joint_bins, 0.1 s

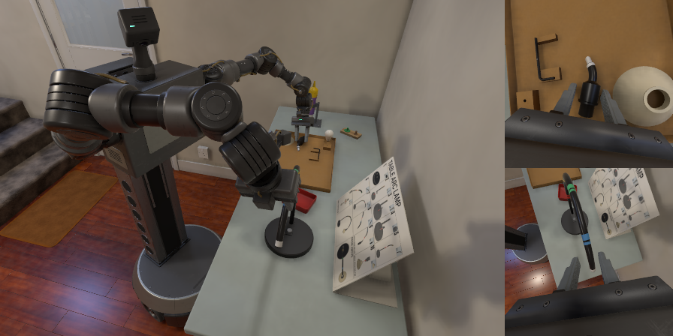R joints 128 16 -130 64 -47 60 -130, 652 -146 426, 4 46 -89, 95 26 18, 34. L joints 70 92 -106 73 -46 37 -14, 312 681 35, 25 -39 -89, -97 -2 -26, 46. Torso joints 709. Base. Camera 858 -532 863, -46 64 -62, 81 59 0

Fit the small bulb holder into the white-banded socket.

128 128 128 128 128 128 128 80 127 127 127 126 130 129 128 14 128 128 128 128
